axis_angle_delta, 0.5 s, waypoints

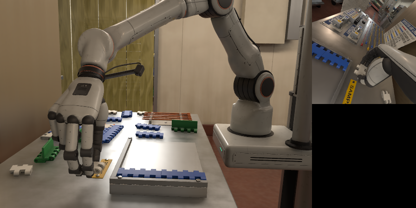R 553 473 57, 0 0 -100, 10 100 0, 45, tips 22 34 176, 33 100 178, 9 100 177, -14 58 85, -30 57 76. Base. Camera 379 1085 315, 4 -98 -19, -100 -5 2

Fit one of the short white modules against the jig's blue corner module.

position: -3.6 -1.8 2.5; rotation: -0.02 0.00 -1.00 26.1; gripper: 3.0; thumb: 0.1 1.4 -0.3; index: -0.1 -0.8 -0.1; middle: 0.0 -0.7 -0.2; ring: 0.0 0.3 -0.5; little: 0.0 0.2 -0.5
base: 0.0 0.0 0.0
